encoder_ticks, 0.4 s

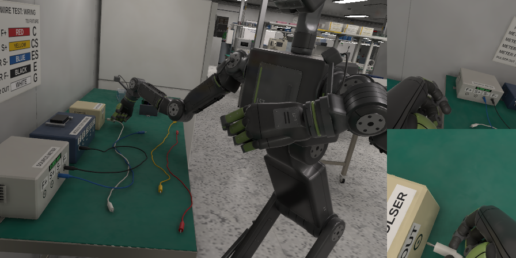R joints 23 37 71 60 0 -79 58, 303 -767 28, 65 16 -74, -40 -76 -52, 2, tips 18 33 107, 19 56 108, 7 45 63, -10 43 56, -22 42 51. L joints 26 70 -8 119 -71 54 -144, 419 203 335, -11 -81 -58, -98 19 -8, 14, tips 17 -27 107, 18 -67 108, 6 -44 74, -10 -40 66, -21 -39 60. Torso joints 440. Base. Camera 831 623 512, -56 -77 -31, -83 55 13
2312,2475,2859,2733,2052,1144,2705,2,18,33,107,19,56,108,7,45,63,-10,43,56,-22,42,51,2338,2848,1957,3398,1245,2666,409,14,17,-27,107,18,-67,108,6,-44,74,-10,-40,66,-21,-39,60,440,0,0,2048

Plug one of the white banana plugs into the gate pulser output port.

2319,2488,2848,2723,2053,1131,2695,0,18,36,105,20,49,105,7,45,63,-10,43,56,-22,42,52,2338,2848,1957,3398,1245,2666,409,14,17,-27,107,18,-68,108,6,-44,74,-10,-40,66,-21,-39,60,440,0,0,2048
